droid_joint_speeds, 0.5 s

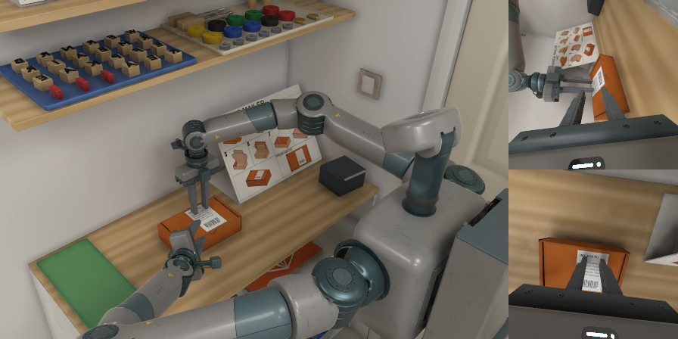R joints 102 -5 -110 58 -68 79 -119, 691 98 77, 0 0 -100, -3 -100 0, 30. L joints 103 72 -128 132 -32 -11 39, 566 198 118, 62 -73 -30, -42 2 -91, 40. Torso joints 580. Base. Camera -282 811 1055, 59 -57 -57, -69 -73 2

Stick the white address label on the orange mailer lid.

[0.03, 0.05, 0.00, 0.21, -0.02, -0.05, 0.14, 0.76, 0.64, -0.06, -0.51, -0.13, 0.48, 0.33, -0.09, 0.53, -0.001, 0.000, 0.000, 0.000]
